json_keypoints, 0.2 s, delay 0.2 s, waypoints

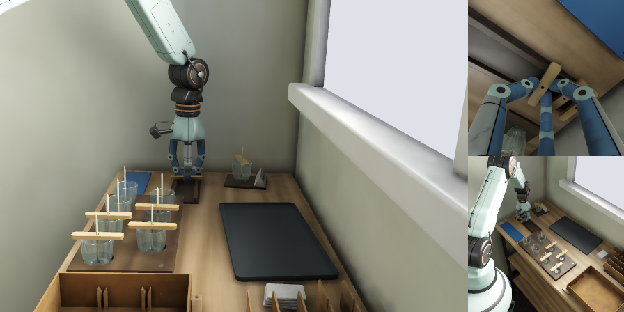R 436 324 25, 0 0 -100, -7 100 0, 15, tips 0 -20 147, 11 7 148, -11 7 148. Base. Camera 475 -847 390, 6 96 -26, 100 -5 4
{"arm": {"points": [435.9, 324.0, 144.7, 436.9, 306.7, 24.7, 434.6, 341.2, 24.7], "thumb": [0.0, -19.9, 147.4], "index": [10.7, 7.1, 148.1], "middle": [-11.0, 7.2, 148.2]}, "base": [0.0, 0.0, 0.000]}

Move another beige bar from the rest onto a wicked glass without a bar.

{"arm": {"points": [435.8, 324.3, 146.8, 436.7, 308.6, 26.8, 434.7, 339.9, 26.8], "thumb": [0.0, -19.1, 146.4], "index": [9.6, 4.8, 147.3], "middle": [-10.0, 5.5, 147.3]}, "base": [-0.6, 0.3, 0.000]}
